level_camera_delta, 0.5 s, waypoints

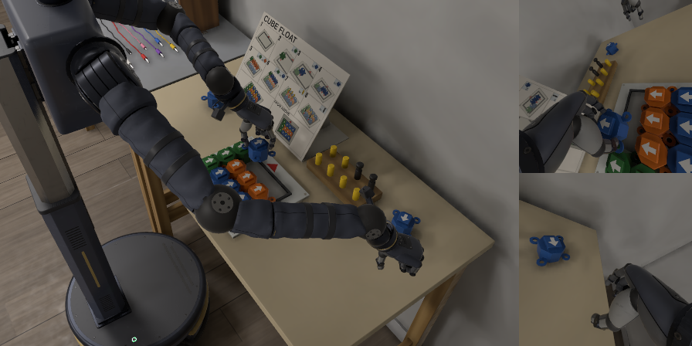R 327 1009 631, 0 100 0, 100 0 3, 41, tips 15 8 124, 15 85 126, 6 43 74, -10 41 66, -21 39 59. L -4 972 1006, 0 100 0, -98 0 19, 33, tips 15 -14 124, 15 -79 125, 6 -44 63, -10 -43 56, -22 -42 51. Camera 1089, 0 74 68, 100 0 0

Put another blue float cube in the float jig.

R555499662499478500501t500500500i500499500m500500500r500500500l500500500 L500500500500500500485t501492499i501509499m500500500r500501500l500500500
